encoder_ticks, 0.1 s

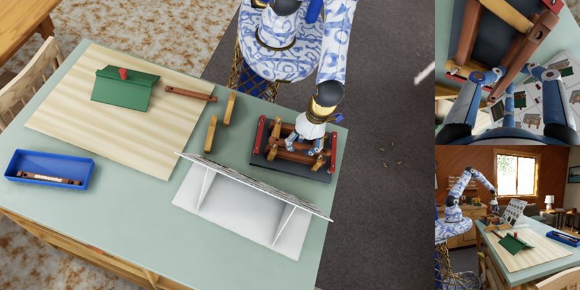R joints -16 33 -12 98 8 49 11, 543 58 117, 2 -1 -100, 98 -18 2, 31, tips 0 -11 148, 23 19 147, -23 19 147. Torso joints 572. Base. Camera 1100 -248 1022, -51 4 -86, -4 100 7
1860,2424,1907,3163,2141,2602,2173,31,0,-11,148,23,19,147,-23,19,147,572,0,0,2048

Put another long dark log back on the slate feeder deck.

1864,2427,1910,3169,2145,2589,2168,16,0,13,133,21,3,145,-19,2,143,572,0,0,2048
